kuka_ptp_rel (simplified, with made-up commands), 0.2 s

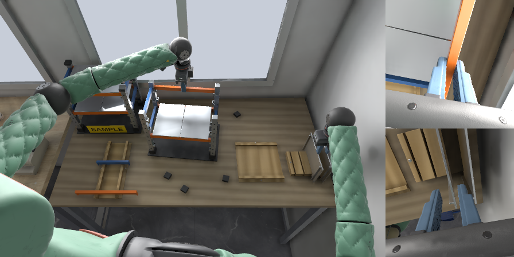R joints 8 54 5 94 49 -104 173, 651 -732 191, 1 -9 -100, 10 -99 9, 24. L joints 73 10 -76 75 -109 96 152, 865 -129 290, -1 0 -100, 100 0 -1, 11. Torso joints 911. Base. Camera 51 -285 1107, 58 9 -81, 11 -99 -3

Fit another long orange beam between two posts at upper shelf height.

L: GRIP(26.4)
